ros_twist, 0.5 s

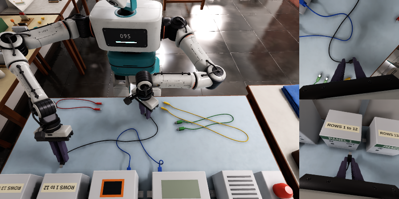R 637 -247 836, 50 4 -87, 8 -100 0, 16. L 392 105 846, 1 0 -100, -65 -76 0, 30. Base. Camera 781 160 1544, -57 -5 -82, -7 100 -1

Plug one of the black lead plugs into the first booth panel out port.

right_twist: {linear: {x: 0.012, y: 0.001, z: -0.007}, angular: {x: 0.00, y: 0.00, z: 0.00}}
right_gripper: {position: 0.000}
left_twist: {linear: {x: -0.007, y: 0.009, z: -0.011}, angular: {x: 0.00, y: 0.00, z: -0.02}}
left_gripper: {position: 0.030}
cmd_vel: {linear: {x: 0.000, y: 0.000}, angular: {z: 0.000}}
